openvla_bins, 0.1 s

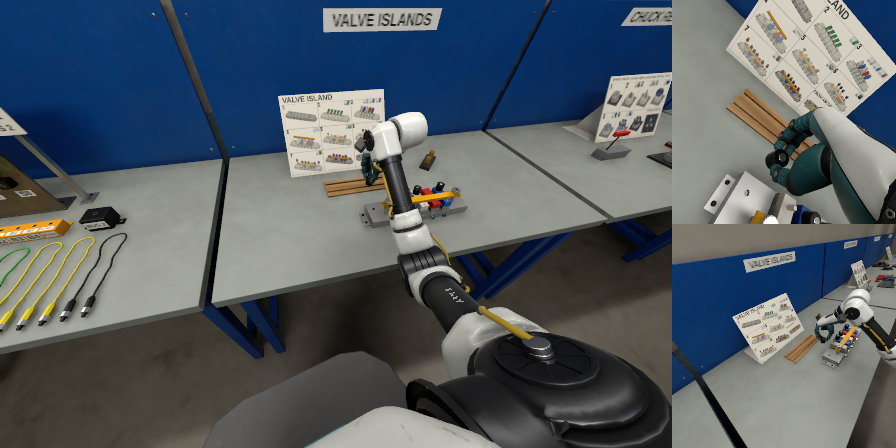R 109 -149 712, -1 67 75, -32 -71 63, 17, tips 15 31 124, 23 64 125, 6 63 125, -10 43 56, -22 42 51. Base. Head -23 46. Camera 571, 2 -67 -74

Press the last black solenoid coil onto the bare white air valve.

148 130 129 128 131 131 6 128 128 128 128 128 128 128 128 128 128 128 128 128 128 128 128 128 128 128 128
